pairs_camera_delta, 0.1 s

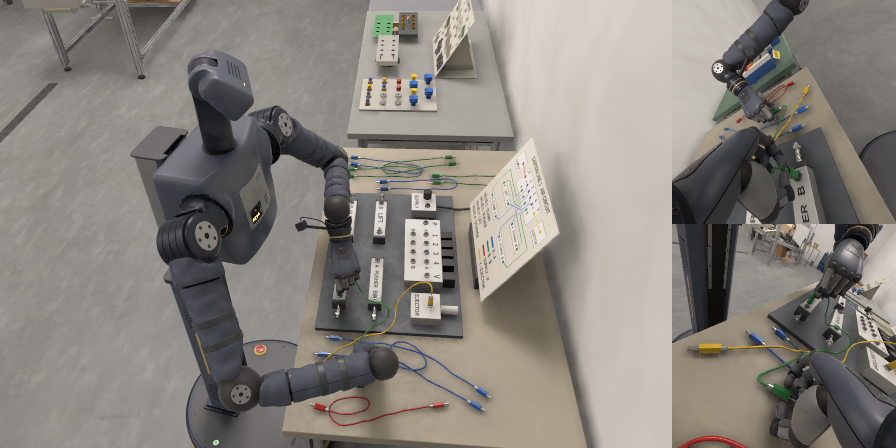R 54 385 1456, -13 75 65, -8 -66 75, 12, tips 17 28 106, 18 66 108, 6 44 74, -10 41 66, -21 39 59. L 11 176 1576, 4 75 66, -15 -65 74, 0, tips 17 -37 106, 19 -55 107, 7 -44 68, -10 -40 60, -21 -39 54. Base. Camera 1250, -4 -75 -66

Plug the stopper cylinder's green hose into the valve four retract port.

R: position x=+0 y=+0 z=+0 grip=-6 thumb thumb_x=+1 thumb_y=+4 thumb_z=+0 index index_x=+0 index_y=-5 index_z=+0 middle middle_x=+0 middle_y=+0 middle_z=-1 ring ring_x=+0 ring_y=+0 ring_z=-1 little little_x=+1 little_y=+0 little_z=+0 | L: position x=+0 y=+4 z=+5 rotation rx=+0.1 ry=+0.0 rz=+0.0 thumb thumb_x=+1 thumb_y=-8 thumb_z=-4 index index_x=+1 index_y=+7 index_z=-4 middle middle_x=+0 middle_y=+0 middle_z=-3 ring ring_x=+0 ring_y=-1 ring_z=-3 little little_x=+0 little_y=-1 little_z=-2 | base forward=+0 left=+0 turn_left=+0.0
